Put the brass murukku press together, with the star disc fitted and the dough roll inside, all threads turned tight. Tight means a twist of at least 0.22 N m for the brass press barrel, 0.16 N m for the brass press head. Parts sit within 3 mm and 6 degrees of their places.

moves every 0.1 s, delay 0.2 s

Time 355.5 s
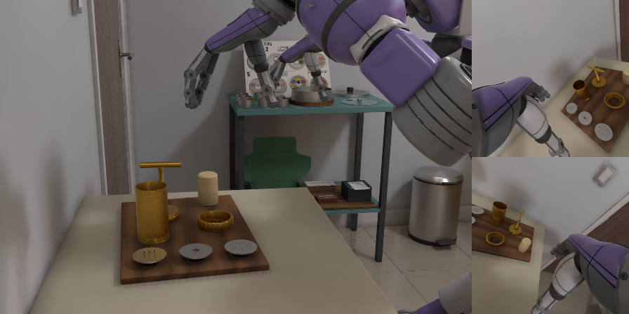C515 R533545544500600500402500519096t515488623i521606624m504606625r487607622e570509613 L498532451500600500598500481096t515512623i521394624m504394625r487393622e558526395

hold
Lm500502500
Li498500500m500519499r500511501
Li496500500m500544485r500542494
Li495500500m501554462r502563467
Lm502539457r503549448
Li498500500m502516471r502521457
Lr501502478
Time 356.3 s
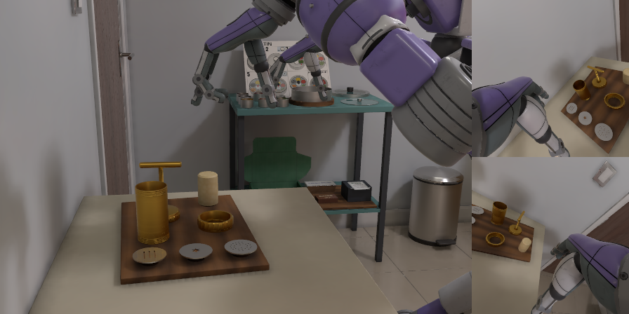C515 R533545544500600500402500519096t515488623i521606624m504606625r487607622e570509613 L498532451500600500598500481076t515512623i517395624m505448598r489451601e558526395

Lm500501494r500499492
Lm500500495
Rm500498500 Lr500500499
Ri498500500m500481499r500489501
Ri496500500m500456485r500458494
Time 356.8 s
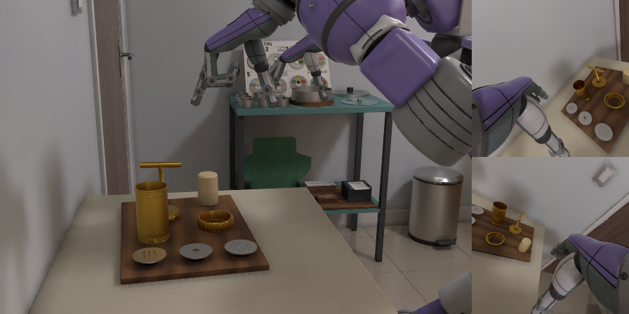C515 R533545544500600500402500519096t515488623i521606624m504606625r487607622e570509613 L498532451500600500598500481072t515512623i515394624m506456575r490459566e558526395

Ri495500500m502446462r502437467
Rm502461457r503451448
Ri498500500m502484471r502480459
Rr501497481
Rm500499494r500499493
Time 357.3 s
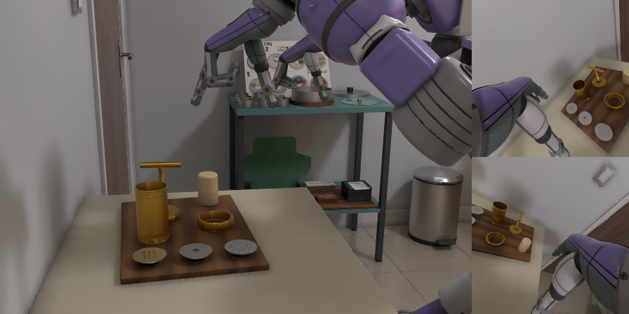C515 R533545544500600500402500519071t515488623i516604624m506544581r490540575e570509613 L498532451500600500598500481072t515512623i515394624m506456574r490460566e558526395

Ri500499500m500500495r500500495
R500502497498502501500t500505501i500496501 L499504501t500494502i500505502
R499505492495504503500i500495501 L497510503500501500500t500489502i500511502
R497512482490509507500t500504501 L493523506500502500500t500489501i500511501
R496519471484516511500 L488537509500504500500t500490499i500512496
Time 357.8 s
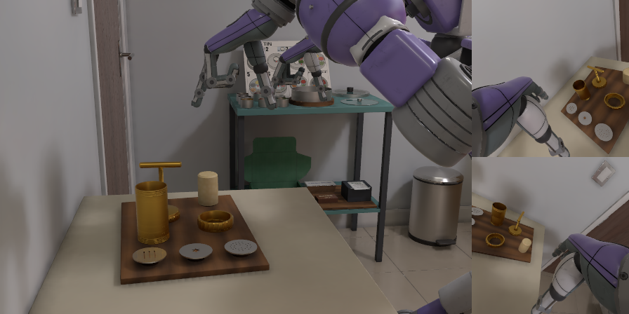C515 R532546542498600497402499522066t515492624i515601625m506544574r490540567e570509612 L498533451500600500598500481063t515507625i515400626m506456574r490460566e558527395

R495526460478521514500 L484549512500505500500t500492495i500510492
R494531452474525516500e463502456 L482556513500505500500t500493494i500505494
R494535447472528518500e457497437 L480562515500506500500t500496494i500501497
R494535447471528519500e459497420 L480562516501506500500t500494501i500506499m500500499r500500499
R496540452473525518500e466503413 L482558515501505501500t500500499i500500499m500501500r500500499
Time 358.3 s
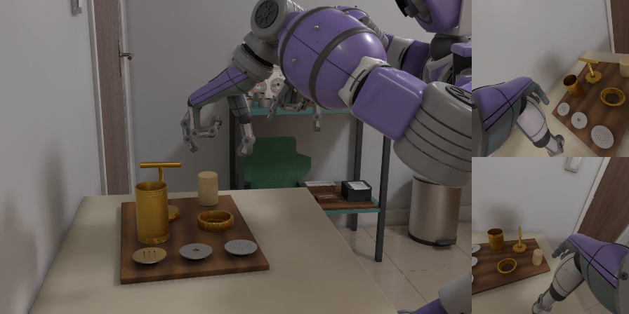C515 R529558523470590469417491555064t515493624i515600625m506544574r490540567e558512601 L491556457500600499596499473042t516493620i515415619m506456574r490460566e558532395

R496548459477521515500e474522416 L484553514500505501500t498500498m500500501r500501500
R497549473485514510500e482547447 L488540510500504501500t499501497r500500501e495510504
R499549487492507505500e489562479 L491527507e495507504
R501541497e495553498 L495514504500501500500
R501527501e500534502 L498505502m500500499
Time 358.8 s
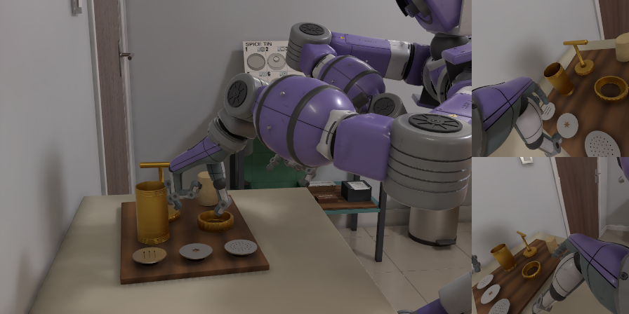C515 R525582502436563457444499583064t515493624i515600625m506544574r490540567e540528561 L482583464500600500594500465041t514491617i515415618m506456575r490460566e554541398

R500514501e501518503
R500505500
hold
hold
L500504500
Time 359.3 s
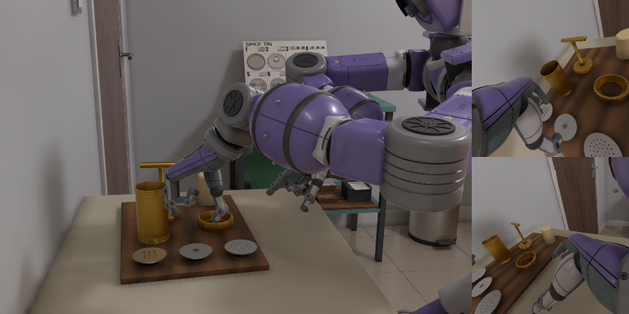C515 R525590502435563457444499583064t515493624i515600625m506544574r490540567e540538562 L482584464500600500593500465041t514491617i515415618m506456574r490460567e553541398

L500510500
L500519500
L500525500
L500528500501500500500
L500526500
L500521500
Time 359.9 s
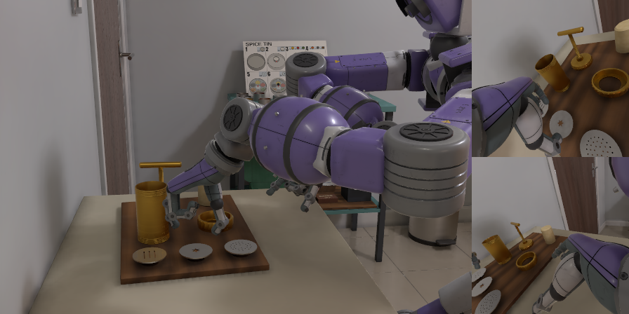C515 R525590502436563457444500583064t515493624i515600625m506544574r490540567e540538562 L482591464500600500593499464041t514491617i515415618m506456574r490460567e554544399

L500513500
L500507500
hold
hold
hold
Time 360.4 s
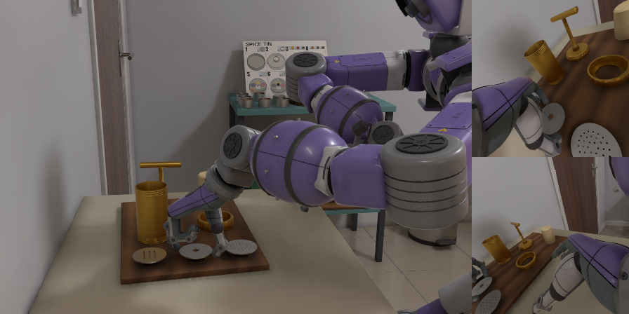C515 R525590502436563457444500583064t515493624i515600625m506544574r490540567e540538562 L482601464500600501593500465041t514491617i515415618m506456574r490460567e554547399

Lt501497495i500503496
L500499500500501501500t501496500i500504500r500500499
Lt500500498i499502497
L500500500500500500500t500499500i500501500
Lt500495499i500505499m500500498r500500499
Lt500491499i501509499m500500497r500500497
Lt500493499i501507499m500500497
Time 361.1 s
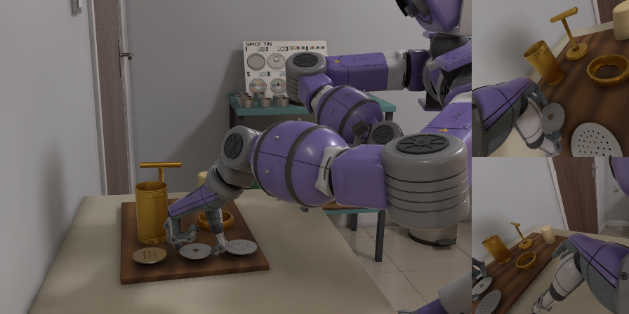C515 R525590502435563457444500583064t515493624i515600625m506544574r490540567e540538562 L481600464500600501593500464036t515488615i515418615m506456574r490460566e554547399

Lt500498499i500502499m500500497r500500497
Lt500499499m500500497r500500497
Lt500498499i500502499m500500497
L501502499t501497499i501503499m500500497r500499498
Lt501496499i501504498r500499498
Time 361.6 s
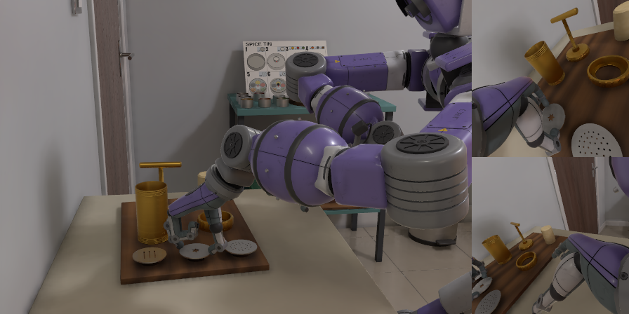C515 R525590502435563457444500583064t515493624i515600625m506544574r490540567e540538562 L481600465500600501593500464030t515485613i515422614m506456568r490460561e554547399

Lt500495499i501505498m500499498r500499498
L500501500t500494499i501506498m500499498r500499498
L500500500t500493498i501507498m500499498r500499498
L500499500m500500498
L500498500r500499499
L499496500m500500499r500499499
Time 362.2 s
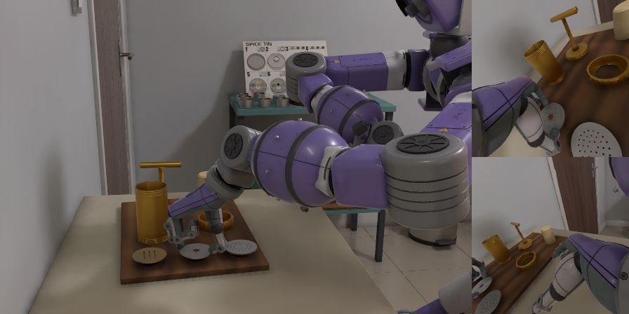C515 R525590502436563457444500583064t515493624i515600625m506544574r490540567e540538562 L482600464500600500593500464031t516484612i516422613m506455564r490458557e554547399

L500494500
L500490500
L500484500
L500472501
L501461505
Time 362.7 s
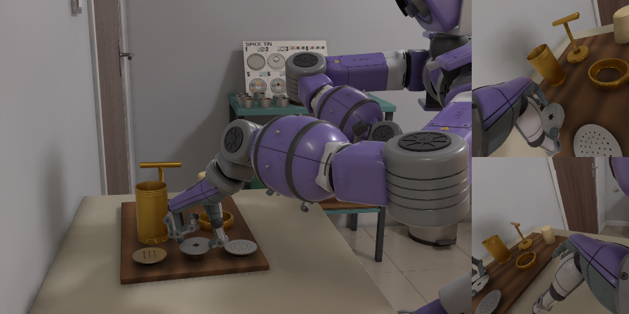C515 R525590502436563457444500583064t515493624i515600625m506544574r490540567e540538562 L482596464500600501593500464030t516484612i516422613m506455563r490457556e554545398

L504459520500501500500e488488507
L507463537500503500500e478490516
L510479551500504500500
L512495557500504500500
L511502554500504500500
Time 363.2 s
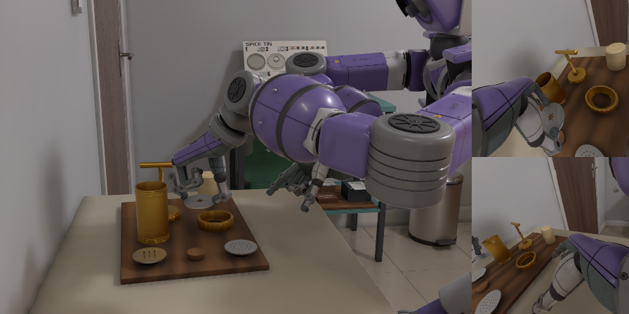C515 R525590502435563457444500583064t515493624i515600625m506544574r490540567e540538562 L484578478500600501592501461030t516484612i516422613m506455563r490457556e546541404

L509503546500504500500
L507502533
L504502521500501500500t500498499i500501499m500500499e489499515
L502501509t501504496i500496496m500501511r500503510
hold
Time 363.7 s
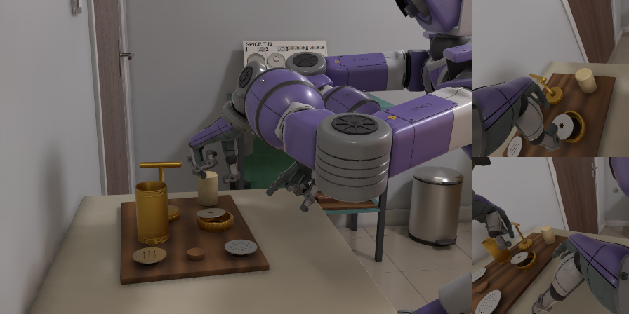C515 R525590502435563457444500583064t515493624i515600625m506544574r490540567e540538562 L489579498500600500590501457021t516478611i517429611m506455563r490457556e536544416

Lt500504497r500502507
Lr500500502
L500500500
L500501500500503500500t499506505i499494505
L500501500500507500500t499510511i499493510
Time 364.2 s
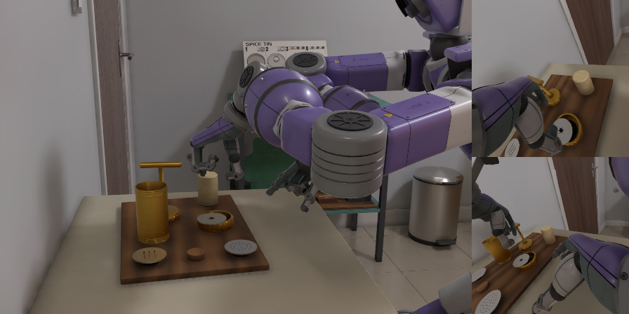C515 R525590502436563457444500583064t515493624i515600625m506544574r490540567e540538562 L489580500500600500590501456027t516482606i517424607m506456574r490460566e535544418

L499503498500514500500i499494508
L499504498500522500500i499496505
L499506497500531500500t499501501
L498508497500538500500t499500500
L497509496500543500500t500500499
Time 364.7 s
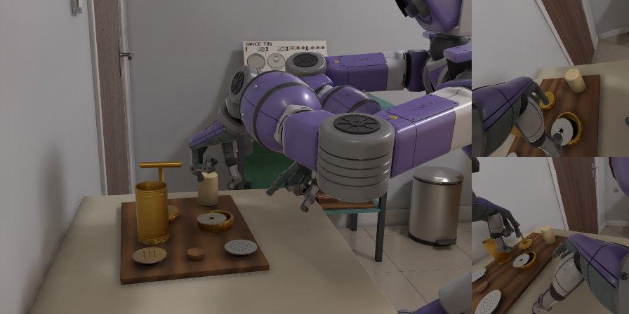C515 R525590502436563457444500583064t515493624i515600625m506544574r490540567e540538562 L489581499500600500576500435041t515492617i515415618m506456574r490460566e537544415

L497509496500545500500t501500500
L498509497500545500500
L498508497500544500500
L499508497500541500500e485503525
L499507498500535500500e486499524
